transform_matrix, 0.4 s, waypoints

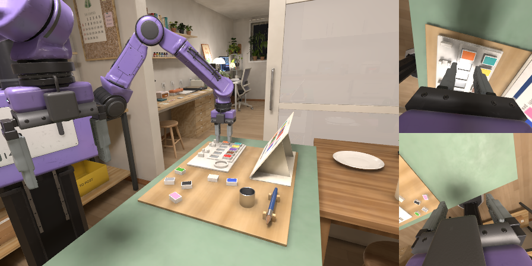R 489 -15 230, 0 0 -100, 0 -100 0, 94. L 329 596 59, 0 0 -100, 94 33 0, 40. Base. Camera 846 -93 371, -66 69 -31, 73 68 -5
right matrix: 1.000 -0.001 0.001 0.489 -0.001 -1.000 -0.001 -0.015 0.001 0.001 -1.000 0.230; gripper: 0.094
left matrix: -0.332 0.943 0.005 0.329 0.943 0.332 -0.001 0.596 -0.003 0.004 -1.000 0.059; gripper: 0.040
base: 0.000 0.000 0.000

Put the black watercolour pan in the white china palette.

right matrix: 1.000 -0.001 0.001 0.489 -0.001 -1.000 0.000 -0.015 0.001 0.000 -1.000 0.230
left matrix: -0.558 0.830 0.003 0.377 0.830 0.558 -0.002 0.432 -0.003 0.002 -1.000 0.063
